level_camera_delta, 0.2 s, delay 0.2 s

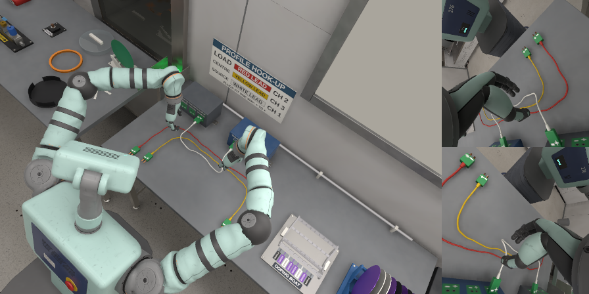R 166 979 534, 22 89 40, -83 39 -41, 38, tips 13 14 104, 17 65 105, 4 65 105. L -51 980 709, 35 89 29, 26 -39 89, 39, tips 13 -14 104, 18 -65 106, 4 -65 105. Base. Camera 1900, 10 85 52, 99 -12 0

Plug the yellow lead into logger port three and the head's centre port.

R498501463493470484499t500500500i500500500m500500500 L478501481514530508499t500500501i500500500m500500500 B500500500
